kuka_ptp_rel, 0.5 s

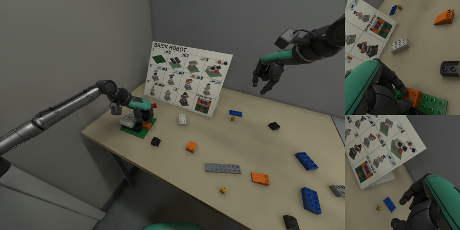R joints 95 79 -74 117 77 -73 33, 487 -307 243, 0 -1 -100, 100 10 0, 15, tips 15 25 125, 15 68 125, 6 44 75, -10 40 67, -22 39 60. L joints 62 42 -62 89 87 -62 -36, 529 100 44, 0 -1 -100, -33 95 -1, 1, tips 15 -35 124, 16 -57 125, 6 -44 74, -10 -40 66, -21 -39 60. Torso joints 277. Base. Head -2 40. Camera 123 -3 484, 71 -3 -71, -4 -100 0

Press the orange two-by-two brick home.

R: PTP_REL {A1 -0.02, A2 -0.36, A3 -0.04, A4 -0.41, A5 -0.06, A6 -0.05, A7 -0.08}
R: GRIP(15.7)
L: PTP_REL {A1 -0.99, A2 -0.73, A3 -0.23, A4 -1.67, A5 -0.18, A6 0.95, A7 -1.46}
L: GRIP(0.0)
L: SET_thumb({thumb_x 0.9, thumb_y -1.4, thumb_z -0.1})
L: SET_index({index_x 0.6, index_y -1.0, index_z 0.6})
